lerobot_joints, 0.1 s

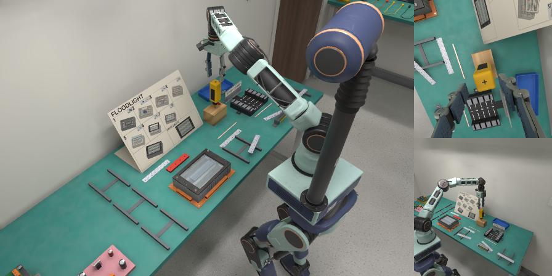R joints -26 52 -62 66 45 86 51, 624 -42 268, -1 1 -100, 98 18 -1, 60. Torso joints 369. Base. Camera -361 816 1112, 56 -46 -69, -64 -77 -1
{"j1.pos": -25.9, "j2.pos": 52.1, "j3.pos": -62.4, "j4.pos": 65.9, "j5.pos": 44.7, "j6.pos": 86.2, "j7.pos": 51.3, "grip.pos": 43, "t1.pos": 368.7, "forward.pos": 0.0, "left.pos": 0.0, "turn_left.pos": 0.0}

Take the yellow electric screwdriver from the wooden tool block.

{"j1.pos": -25.3, "j2.pos": 52.4, "j3.pos": -62.1, "j4.pos": 66.0, "j5.pos": 45.0, "j6.pos": 85.3, "j7.pos": 50.8, "grip.pos": 43, "t1.pos": 368.8, "forward.pos": 0.0, "left.pos": -0.2, "turn_left.pos": 0.0}
